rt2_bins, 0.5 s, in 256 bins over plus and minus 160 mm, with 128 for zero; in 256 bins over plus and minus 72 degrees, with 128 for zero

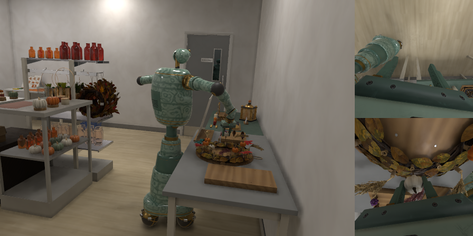R 265 -423 122, 6 25 -97, -96 26 1, 42. L 196 500 324, 0 0 -100, 83 55 0, 80. Base. Camera -1072 -1949 683, 49 85 -22, 87 -49 4

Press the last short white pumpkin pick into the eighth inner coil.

0 128 127 119 128 128 128 180 128 128 128 128 128 128 70 128 128 128
